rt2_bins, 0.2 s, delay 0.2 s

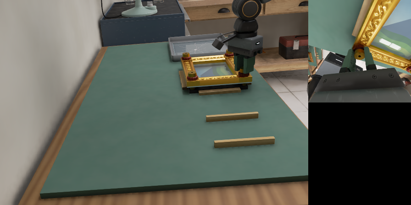R 404 135 87, 0 0 -100, 79 -62 0, 25. Base. Camera 359 1165 448, 30 -86 -42, -95 -29 -8

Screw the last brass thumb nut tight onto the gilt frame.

0 128 128 128 128 128 126 145 128 128 128
